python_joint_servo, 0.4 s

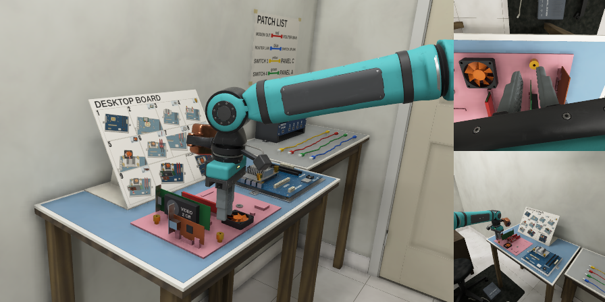R joints -19 13 92 0 74 7, 748 232 875, 0 -1 -100, -21 98 -1, 21. Base. Camera 331 849 1225, 54 -79 -28, -82 -57 6
arm.servo_j([-0.328, 0.234, 1.612, -0.008, 1.292, 0.114])
arm.gripper.move(0.021)
base.move(0.000, 0.000, 0.000)

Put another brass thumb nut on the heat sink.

arm.servo_j([-0.337, 0.235, 1.611, -0.001, 1.292, 0.087])
